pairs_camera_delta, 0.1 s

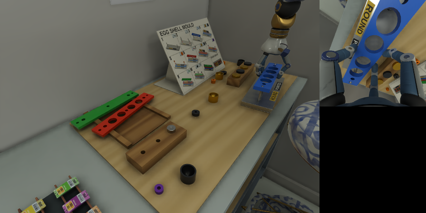R 457 -142 767, 3 83 55, -80 -31 52, 56, tips 0 -47 147, 23 20 144, -23 20 145. Base. Camera 425, -5 -83 -55

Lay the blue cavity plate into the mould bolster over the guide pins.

position x=+0 y=+2 z=+1 rotation rx=-0.1 ry=+0.0 rz=+0.0 grip=-15 thumb thumb_x=+0 thumb_y=+21 thumb_z=-4 index index_x=-5 index_y=-12 index_z=-3 middle middle_x=+5 middle_y=-13 middle_z=-3 | base forward=+0 left=+0 turn_left=+0.0
